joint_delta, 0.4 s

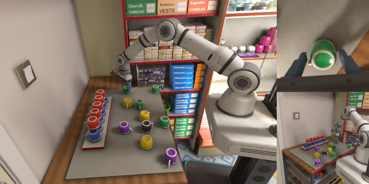R joints 22 59 70 0 51 -69, 682 -255 851, 0 0 -100, 73 -69 0, 68. Torso joints 539. Base. Camera 366 706 1441, 20 -83 -53, -98 -21 -4

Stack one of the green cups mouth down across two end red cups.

R500501499500502500476 B500500500
